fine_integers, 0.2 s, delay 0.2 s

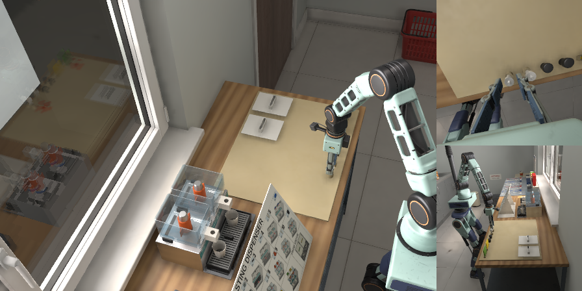R 357 -311 75, 0 0 -100, 1 -100 0, 40. Base. Camera 203 910 1583, 30 -59 -75, -93 -36 -8
35705,-31088,7509,31390,159,-38,3994,0,0,0

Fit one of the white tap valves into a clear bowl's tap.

35673,-31048,7581,31383,159,-16,0,0,0,1
